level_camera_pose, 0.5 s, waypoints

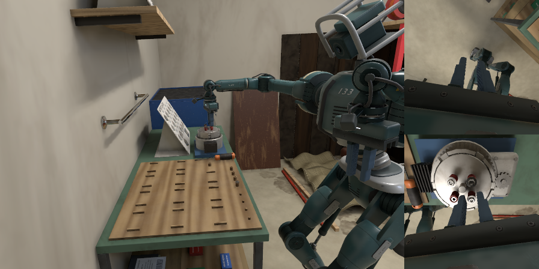R 31 387 1409, 0 100 -1, -27 1 96, 21. L 329 270 519, 1 100 0, -45 1 90, 21. Base. Camera 536, -1 30 95, 100 5 0
R508597602500600499473501596021 L582567380501600500455501590021 B500500500

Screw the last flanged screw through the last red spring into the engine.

R509591596501600499448501585032
